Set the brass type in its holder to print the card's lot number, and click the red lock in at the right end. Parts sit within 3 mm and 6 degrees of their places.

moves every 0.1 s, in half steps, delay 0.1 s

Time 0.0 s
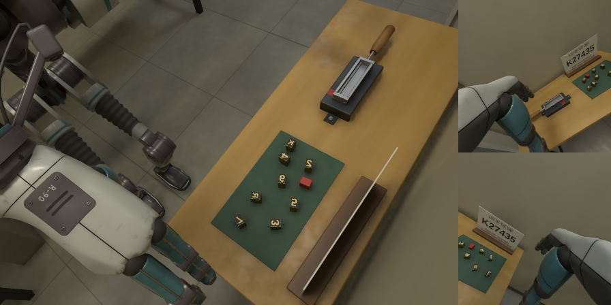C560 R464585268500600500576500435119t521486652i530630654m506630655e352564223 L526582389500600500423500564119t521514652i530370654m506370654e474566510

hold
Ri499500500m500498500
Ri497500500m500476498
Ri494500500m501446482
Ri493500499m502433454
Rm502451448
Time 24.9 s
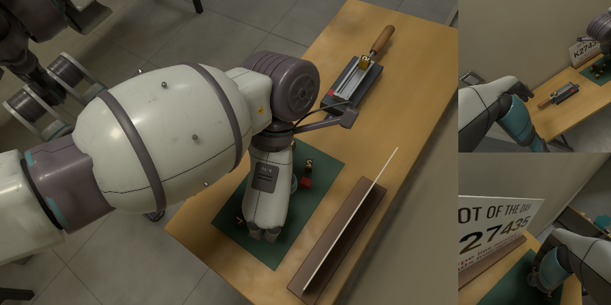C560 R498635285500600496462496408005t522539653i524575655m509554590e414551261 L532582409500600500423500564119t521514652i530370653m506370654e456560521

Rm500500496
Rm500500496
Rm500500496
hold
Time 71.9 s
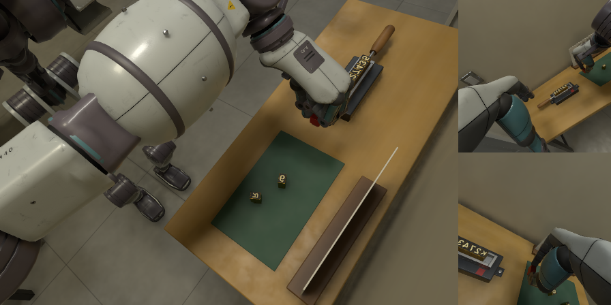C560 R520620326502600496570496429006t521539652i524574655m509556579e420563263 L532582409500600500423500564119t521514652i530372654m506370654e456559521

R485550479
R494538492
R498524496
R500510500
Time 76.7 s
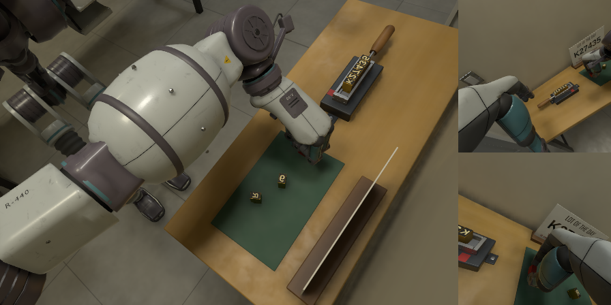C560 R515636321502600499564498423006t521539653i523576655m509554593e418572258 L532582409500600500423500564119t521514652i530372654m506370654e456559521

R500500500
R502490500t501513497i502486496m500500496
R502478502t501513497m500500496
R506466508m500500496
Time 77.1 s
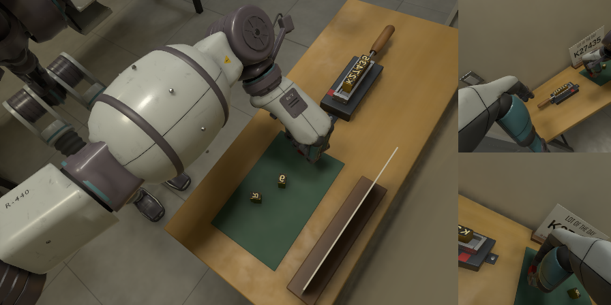C560 R516635321502600499564498423004t521539653i524574655m509553589e418572258 L532582409500600500423500564119t521514652i530372654m506370654e456559521

R515460519500498500500m500500496
R535458542498496500500e531474542
R554458567498494500500m500500496e546476563
R567462584498492498500e557482581
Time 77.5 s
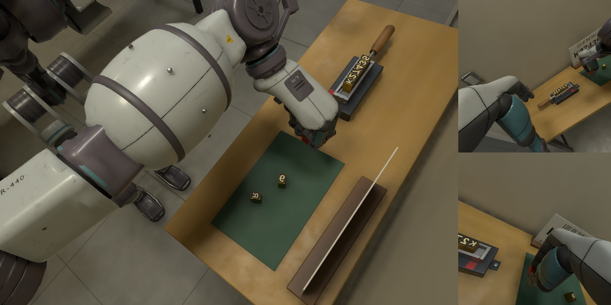C560 R519628325502600499565498424005t521539653i524574655m509554584e421568262 L532582409500600500423500564119t521514652i530372654m506370654e456559521

R570474588500492498500m500501497e557488587
R563486576500492498500e549494579
R550492559500494498500e536500562
R533500540500496498500t502513496m500501498e523504541
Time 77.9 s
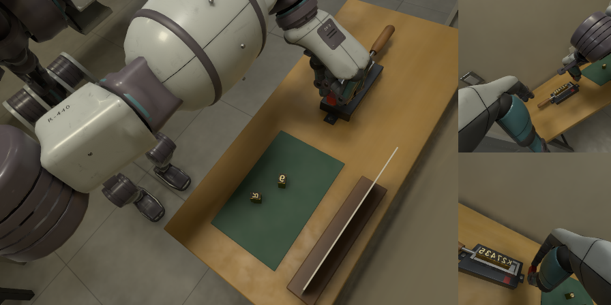C560 R533621342502600498569497428005t521539653i524574655m509555580e432565280 L533582409500600500423500564119t521514652i530372654m506370654e456559521

R520502525e514504525
R509500509500498498500e504502508
R502500502
hold
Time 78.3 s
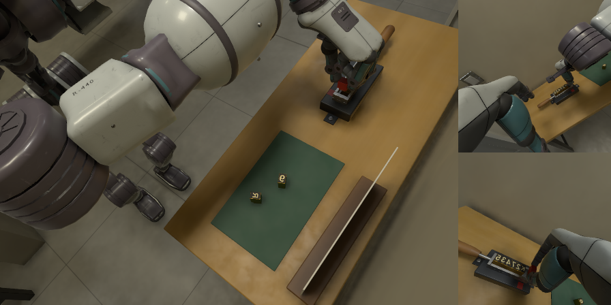C560 R538621348502600498570497429005t522540653i524575655m509556578e436566286 L532582409500600500423500564119t521514652i530372654m506370654e456559521

R500498500
hold
hold
hold
R502508504500502500500
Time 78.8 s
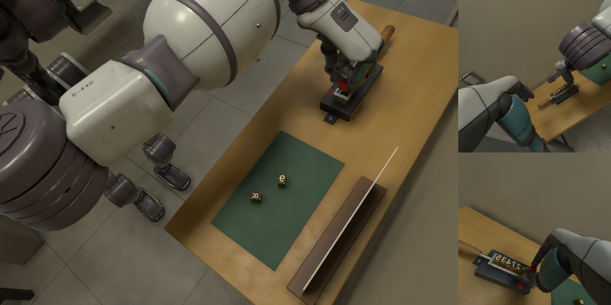C560 R538621348503600498571497429005t522540653i524575655m509556578e436566286 L532582409500600500423500564119t521514652i530372654m506370654e456559521

R504514506500504498500
R504514508500504498500
R504512506
R500512502
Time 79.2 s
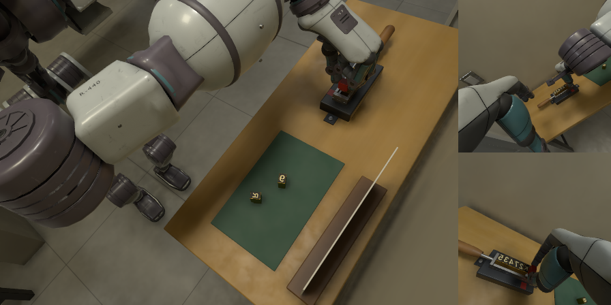C560 R539624349504600498569496428005t522540653i524575655m509556578e436567287 L532582409500600500423500564119t521514652i530372654m506370654e456559521

R500512500
R500510498
R502508498
R504506498
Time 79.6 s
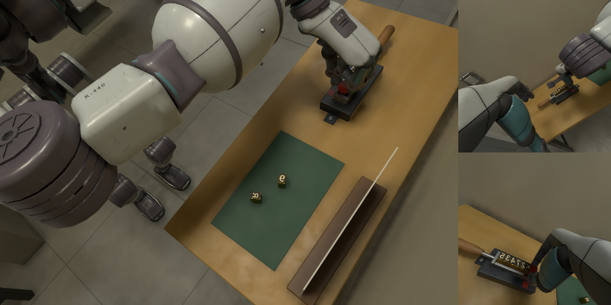C560 R539626349504600498569496428005t522540653i524575655m509556578e437569287 L532582409500600500423500564119t521514652i530372654m506370654e456559521

R504506498
R502506498
R498504500
R498502500
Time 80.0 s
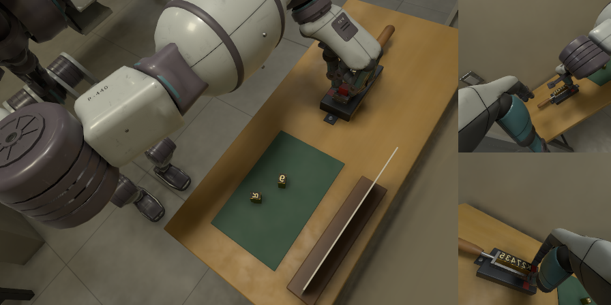C560 R539627349503600498569496428005t522540653i524575655m509556578e437570287 L532582409500600500423500564119t521514652i530372654m506370654e456559521

hold
hold
hold
R500502500t503524492i505475490m500500502
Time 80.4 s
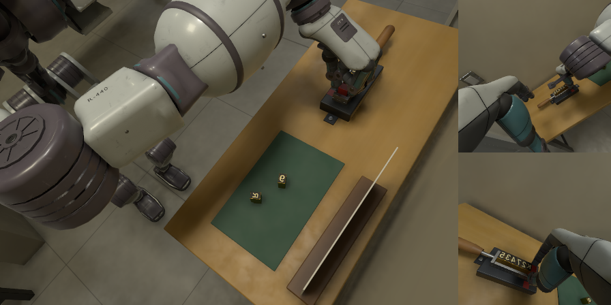C560 R539627349504600498569496428005t522540653i524575655m509556578e437570287 L532582409500600500423500564119t521514652i530372654m506370654e456559521

R500504500t505538483i508461480
R500508500500504500500t506544479i508456476m500500501e502496506
R500512502500508500500i507455475
R500518502m500500499
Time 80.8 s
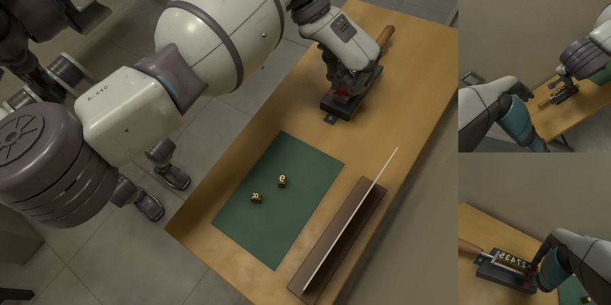C560 R539628349504600498568496426003t520541652i525574655m509556580e437569287 L532582409500600500423500564119t521514652i530372654m506370654e456559521

R500524500t508543479
R500528500i509455475
R500532500
R500534500
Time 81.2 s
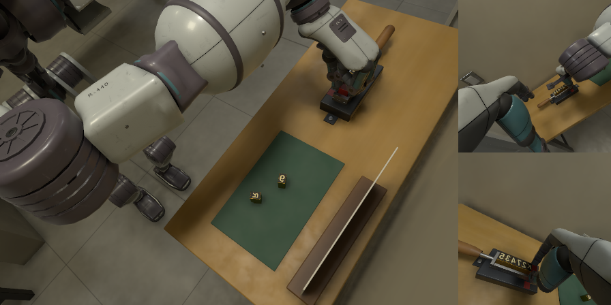C560 R539628349505600497566495425003t520542652i524574655m509556579e437569288 L532582409500600500423500564119t521514652i530372654m506370654e456559521

R500532500
R500524500
R500516500
R500508498502496504500
R500504498502494504500
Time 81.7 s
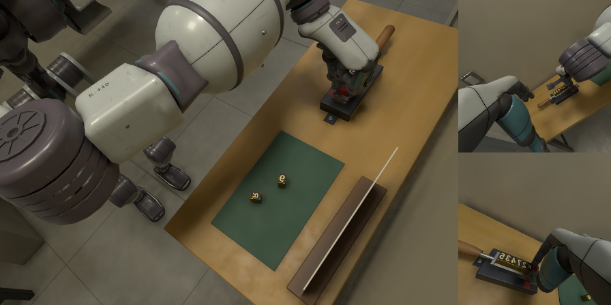C560 R539628349505600497566495425003t520542652i524574655m509556579e437570288 L532582409500600500423500564119t521514652i530372654m506370654e456559521

R500502500502494502500
hold
hold
Rt507540481i509457477
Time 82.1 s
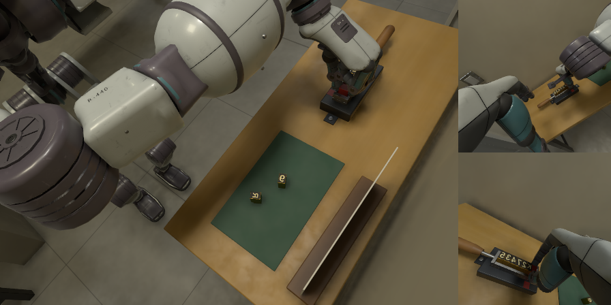C560 R539628349504600498569496428003t520542652i524574655m509556579e437570287 L532582409500600500423500564119t521514652i530372654m506370654e456559521

Rt506535485i507463482m500501499
Rt505529489i506469486m500501498
R500500500t504522492i505475490m500501497
R500498500t503515496i503481494
R500498500t502510497i501487496m500500499
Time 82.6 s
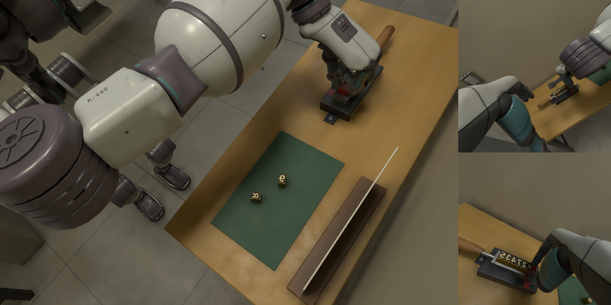C560 R539628349504600498569496428004t520541652i524575655m509557577e437570287 L532582409500600500423500564119t521514652i530372654m506370654e456559521

R500496500t501508498i499489497m500500501
R500496500t501507498i501491497
Rt501506499i501492498m500499502
Rt501506499i501493498
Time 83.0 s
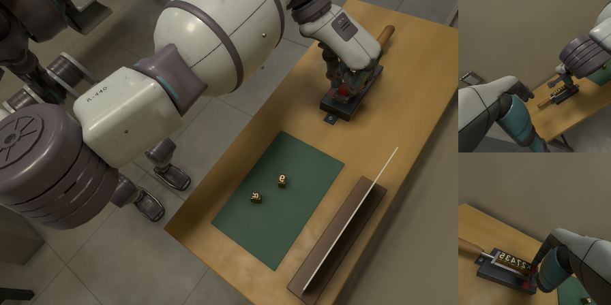C560 R539627349503600498569496428006t520539653i524575655m509557577e437569287 L532582409500600500423500564119t521514652i530372654m506370654e456559521

Rt501506499m500499502
Rt501505499m500500502
Ri501494499m500500502
Rm500500502
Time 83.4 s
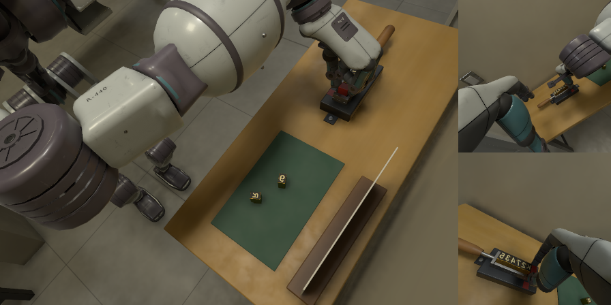C560 R539627349503600498569496428006t520539653i524575655m509556579e437569287 L532582409500600500423500564119t521514652i530372654m506370654e456559521

hold
Ri501494498m500500502
Rt500504499i500496499m500500501
R500498500t500501500i500499500m500500499
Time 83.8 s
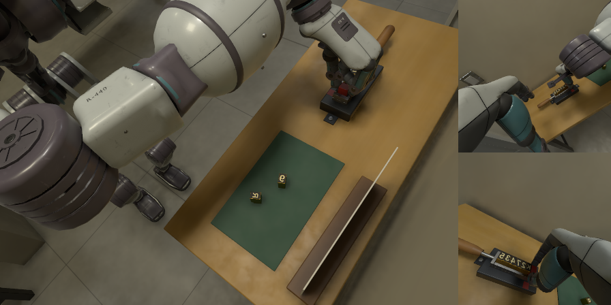C560 R539627349503600498569496428006t521539653i524575655m509555581e437569287 L532582409500600500423500564119t521514652i530372654m506370654e456559521

Rt500499500i500501500m500500499
R500498500
Rt500499500i500501500
Rt500499500i500501500
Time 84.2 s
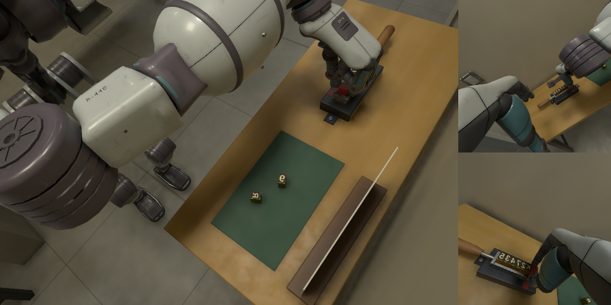C560 R539627349503600498569496428009t520537653i524576656m509555581e437569287 L532582409500600500423500564119t521514652i530372654m506370654e456559521

R498498500t500499500i500501500
R498482502t500495500i499505500m500500501e500486504
R494464504t501492500i499509499m500500502e498474504
R471448522m500497506e496464504
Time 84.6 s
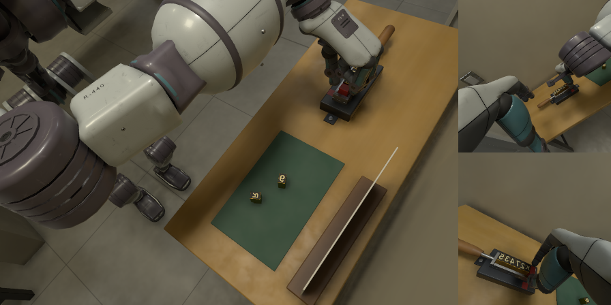C560 R539625349503600498569496428011t520536653i524578656m509555581e437568287 L532582409500600500423500564119t521514652i530372654m506370654e456559521

R446440541t501497500m500498506e494460504
R431432554t501500500i500501500m500500508e495452510
R429438556m500501507e487430513
R445446544t500501500m500500503e487432515
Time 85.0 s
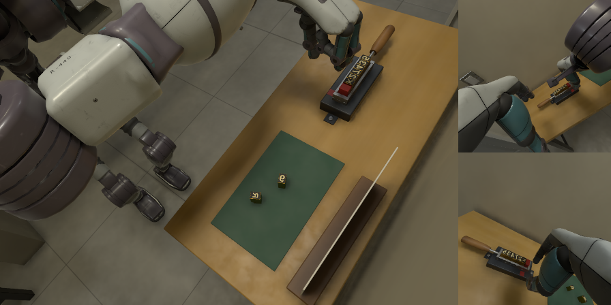C560 R528612358504600498569496428020t521530653i523586655m509554589e435560287 L532582409500600500423500564119t521514652i530372654m506370654e456559521

R466454528498500502500m499500502e491450515
R483476513
hold
hold
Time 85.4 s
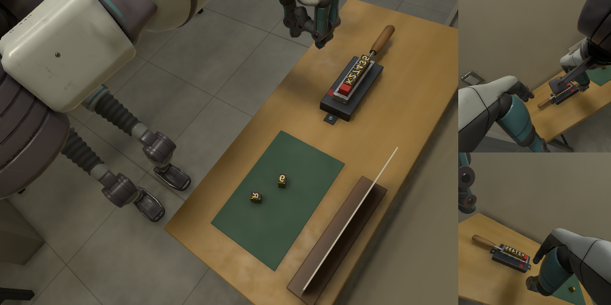C560 R521604363504600498569496428019t521531653i523585655m508554592e433549290 L532582409500600500423500564119t521514652i530372654m506370654e456559521

hold
hold
hold
R511514491t500504500i500496500
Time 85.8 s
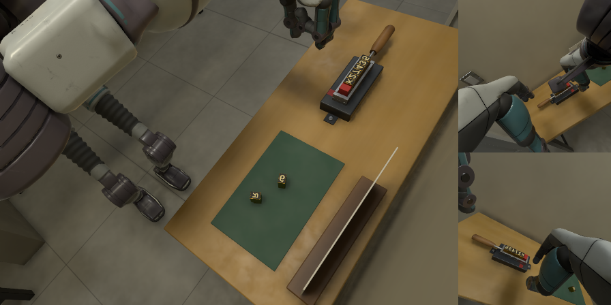C560 R521604363503600498569496428019t521531653i523585655m508554592e433550290 L532582409500600500423500564119t521514652i530372654m506370654e456559521

R527530478t500504499i500496499
R546546459t500501500i500499500
R559554448502498500500t500501500i500498500e505534488
R555554450t501506499i501494499m500500498e503530488
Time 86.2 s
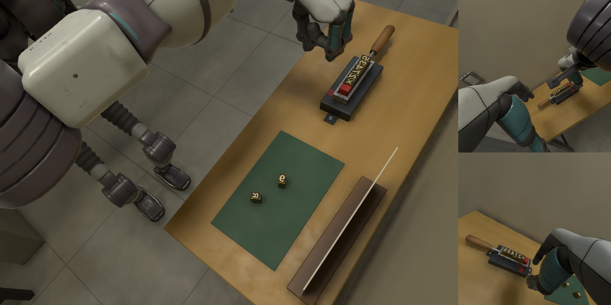C560 R528611357503600498569496428015t521534653i523583655m508554592e434554289 L532582409500600500423500564119t521514652i530372654m506370654e456559521

R544546461500496500500t500499500i499500500m500500501
R527532476t500499500i500501500
R513522489i499503501
hold
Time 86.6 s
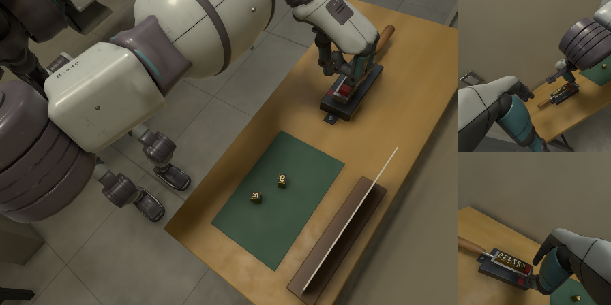C560 R536619350502600498571497429013t522535653i523581655m508554593e435560287 L532582409500600500423500564119t521514652i530372654m506370654e456559521

hold
hold
hold
hold
R510508497
